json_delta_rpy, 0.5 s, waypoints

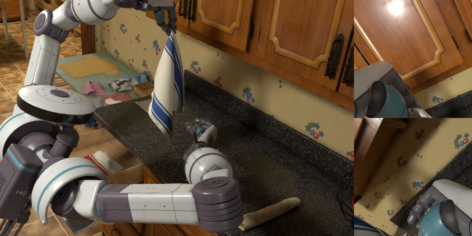R 685 -61 1132, 14 99 -10, 99 -14 0, 22, tips 22 37 153, 30 79 154, 6 79 154. L 651 85 1492, 41 -1 -91, -91 -12 -40, 0, tips 20 -48 154, 30 -64 155, 6 -59 153. Base. Camera -306 -1171 1957, 55 68 -47, 79 -60 6

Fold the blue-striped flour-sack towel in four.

{"right": {"position": {"x": 0.7, "y": 19.2, "z": 4.0}, "rotation": {"roll": 0.0, "pitch": -0.3, "yaw": 1.3}, "grip": 0.19, "thumb": {"thumb_x": -0.1, "thumb_y": -0.1, "thumb_z": 0.0}, "index": {"index_x": -0.2, "index_y": 0.5, "index_z": 0.0}, "middle": {"middle_x": 0.0, "middle_y": -0.1, "middle_z": 0.0}}, "left": {"position": {"x": 0.0, "y": 0.0, "z": 0.1}, "thumb": {"thumb_x": 5.4, "thumb_y": -34.6, "thumb_z": -15.9}, "index": {"index_x": -2.2, "index_y": 25.0, "index_z": -11.7}, "middle": {"middle_x": 0.7, "middle_y": 9.1, "middle_z": -5.3}}}
